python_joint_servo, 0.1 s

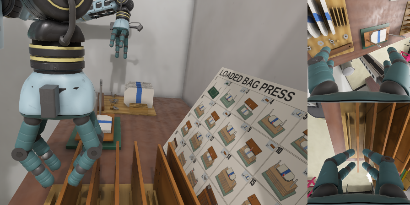R joints 115 76 -124 111 91 -77 28, 433 -360 152, 3 0 -100, 100 8 3, 17, tips 19 -16 131, 19 16 131, -19 16 131, -19 -16 131. L joints 66 74 -50 93 -74 102 -74, 448 357 265, -4 -37 -93, -10 -92 37, 112, tips 19 72 128, 19 -71 128, -19 -71 128, -19 72 128. Torso joints 740. Base. Camera 517 -639 333, 10 96 -27, 99 -7 10
right.servo_j([2.001, 1.333, -2.159, 1.933, 1.587, -1.348, 0.495])
right.gripper.move(0.017)
right.move_thumb(0.019, -0.016, 0.131)
right.move_index(0.019, 0.016, 0.131)
right.move_middle(-0.019, 0.016, 0.131)
right.move_ring(-0.019, -0.016, 0.131)
left.servo_j([1.149, 1.291, -0.875, 1.627, -1.288, 1.773, -1.299])
left.gripper.move(0.112)
left.move_thumb(0.019, 0.072, 0.128)
left.move_index(0.019, -0.071, 0.128)
left.move_middle(-0.019, -0.071, 0.128)
left.move_ring(-0.019, 0.072, 0.128)
torso.move(0.740)
base.move(0.000, 0.000, 0.000)

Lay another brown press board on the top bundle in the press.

right.servo_j([1.995, 1.332, -2.162, 1.932, 1.583, -1.340, 0.495])
right.move_index(0.019, 0.017, 0.131)
right.move_ring(-0.019, -0.017, 0.131)
left.move_index(0.019, -0.072, 0.128)
left.move_middle(-0.019, -0.072, 0.128)
